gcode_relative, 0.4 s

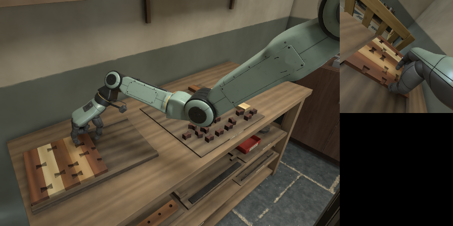R 724 289 82, 14 9 -99, 28 95 13, 34, tips 19 20 149, 19 93 150, 7 52 89, -13 48 80. Base. Camera 38 557 649, 56 -61 -56, -74 -67 0

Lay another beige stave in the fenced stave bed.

G91 G1 X-9.9 Y-67.2 Z5.4 A-0.3 B0.8 C-20.4 S33.8
